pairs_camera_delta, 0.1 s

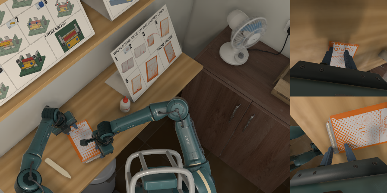R -201 246 1656, -20 53 83, -51 -78 37, 37. L -339 151 1701, 21 36 91, 82 -57 3, 35. Base. Camera 1551, 7 -54 -84

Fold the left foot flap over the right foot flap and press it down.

R: position x=-2 y=-7 z=-3 rotation rx=+3.9 ry=-2.6 rz=+2.0 grip=-1 | L: position x=-1 y=+5 z=+6 rotation rx=-0.2 ry=+0.2 rz=-0.1 grip=+1
